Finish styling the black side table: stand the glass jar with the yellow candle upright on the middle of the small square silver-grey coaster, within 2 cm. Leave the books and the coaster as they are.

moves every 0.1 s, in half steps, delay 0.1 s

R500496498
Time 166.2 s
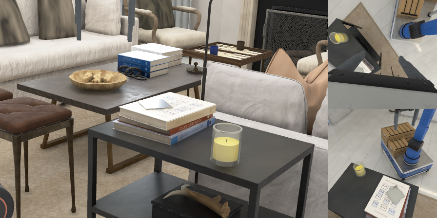C517 R460573626499600500401499485128

R515500501500504500500
R542508503500510500500
R571516506500518500500
R592522510500522500500
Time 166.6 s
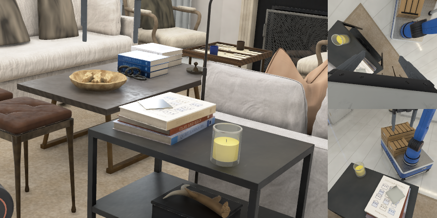C517 R466574627499600500401499489128

R605526513500524498500
R608528514500526498500
R607528512502526498500
R607530512502526498500
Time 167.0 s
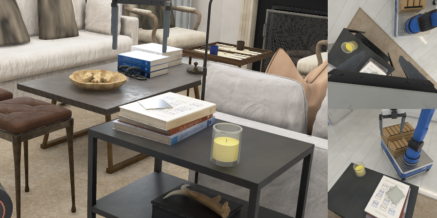C517 R490581631499600500400499509128

R607530512500526498500
R605534513500526498500
R605536513500526498500
R605536511502526498500
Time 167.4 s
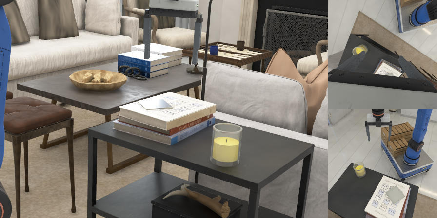C517 R509587634499600500403499525128

R604538513502526498500
R603542511502526498500
R599546512500526498500
R597552511500526498500
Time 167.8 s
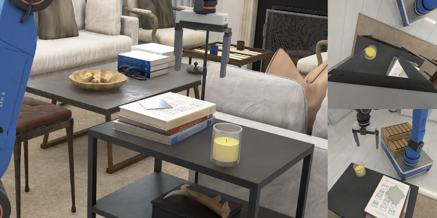C517 R531596637499600500410499543128

R593558512500526498500
R586568509502526498500
R567568507502524498500
R542560505502518498500
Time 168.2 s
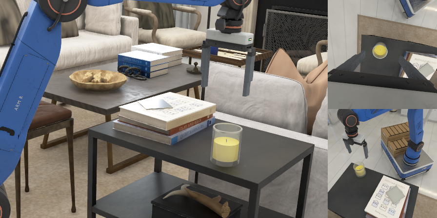C517 R550610640499600500419499559128

R521542501500512498500
R506524499500508498500
R500510498
hold
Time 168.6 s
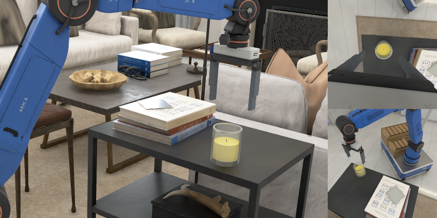C517 R554619640500600500425500566128

hold
R500494498
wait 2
R497492497
R497490497
hold
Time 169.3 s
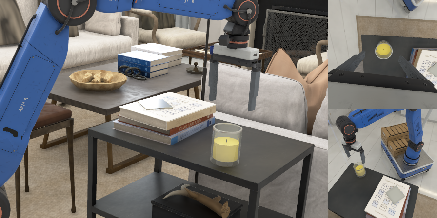C517 R554619640500600500425500566128

hold
R500502500
R499532504
R496566509
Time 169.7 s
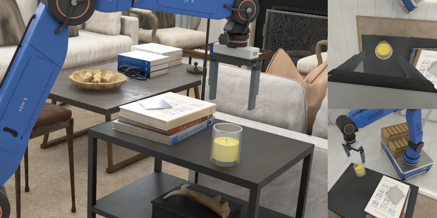C517 R554618640500600500425500566128

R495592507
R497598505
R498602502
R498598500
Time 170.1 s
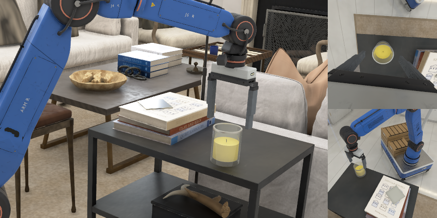C517 R554636642500600500425500566128

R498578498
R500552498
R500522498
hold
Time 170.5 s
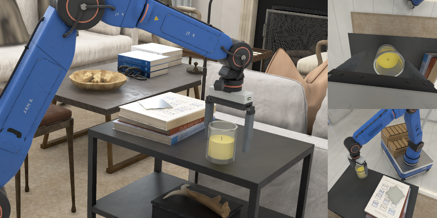C517 R553652642499600500425500566128

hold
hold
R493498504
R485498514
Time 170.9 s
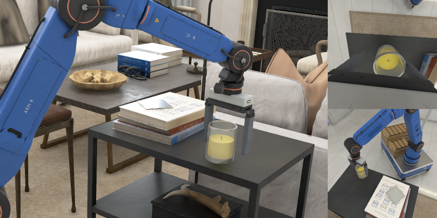C517 R553654643499600501425499566128

R486498520
R493500514
hold
hold
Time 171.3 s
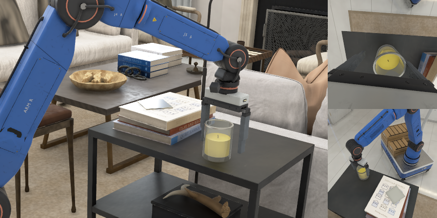C517 R551654646500600500425500566128

hold
R498494500
hold
hold
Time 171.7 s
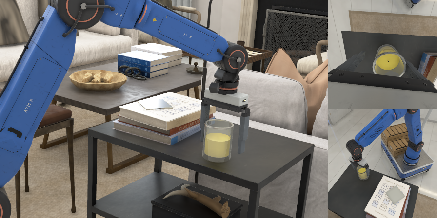C517 R550654646500600500425500566128

R490496509
R482496519
R483494522
R491494516
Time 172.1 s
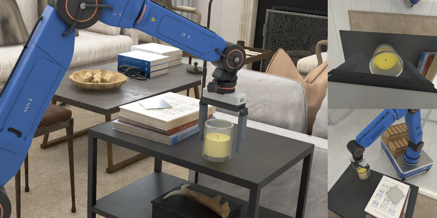C517 R549654648500600500425500566128

R498496509
hold
hold
hold
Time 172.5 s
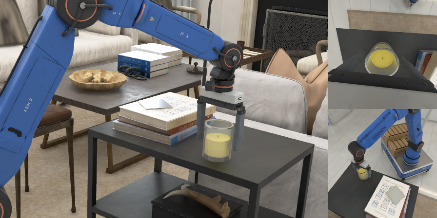C517 R548654651500600500425500566128

R498496498502500500460
R498496498502500500460
R500494498500500500460
hold
hold
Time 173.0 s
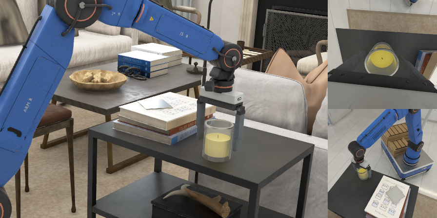C517 R548654651500600500425500566128

R498496498500500500460
R498496498500500500460
R498496498500500500490
R498482498500500498490
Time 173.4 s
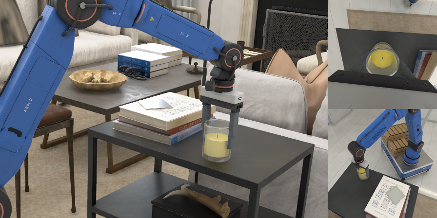C517 R548654651500600500425500566087

R498458498500500498490
R498424500
R496394501
R489382513
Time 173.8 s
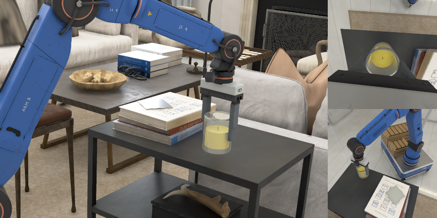C517 R547645651500600500425500566087

R476386528
R460406550
R446430568
R436452580
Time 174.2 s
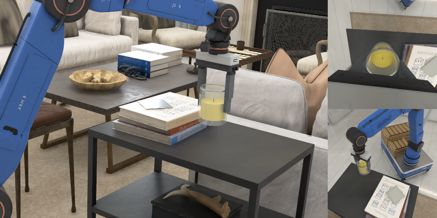C517 R542625658500600500425501566087

R431470585
R430482588
R428490588
R428492588
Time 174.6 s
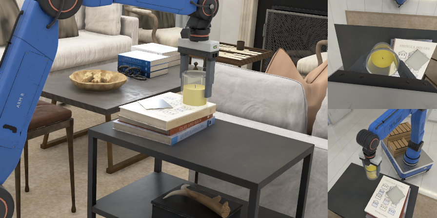C517 R528621676501600499425501566087

R428494590
R430494590
R430494590
R430496588
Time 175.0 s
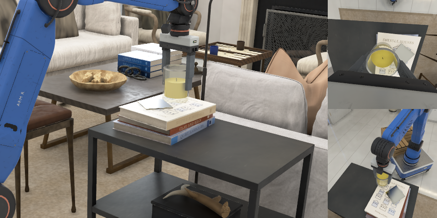C517 R513621694501600499425501566087

R430502588
R438510578
R454520558
R473520533502500502500
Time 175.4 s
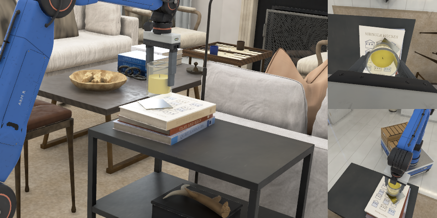C517 R500623711501600499425501566087

R487514513
hold
R500496498
R500492498
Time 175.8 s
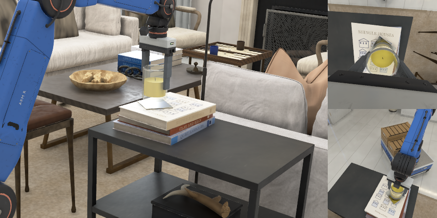C517 R497627714500600500425500566087

hold
hold
R500504498
R502516498
R501520496
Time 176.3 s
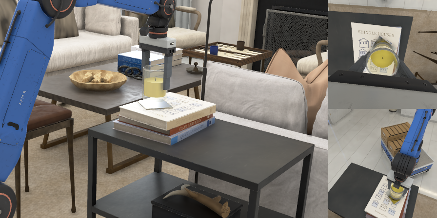C517 R497628714500600500425500566087

R501512496
R500504498
R500502498
hold
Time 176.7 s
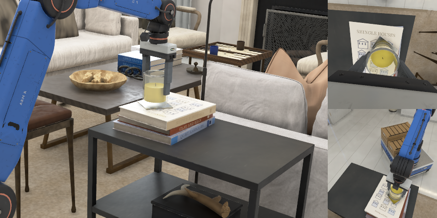C517 R498632714500600500425500566087

hold
R500506498500500498540
R500506498500500498540
R500506498500500498540
R500506498500500498540
R498498498502500498514
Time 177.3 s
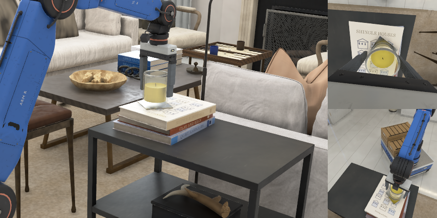C517 R498633714500600500425500566126

hold
R498474498500500500500
R498440498
R500406498
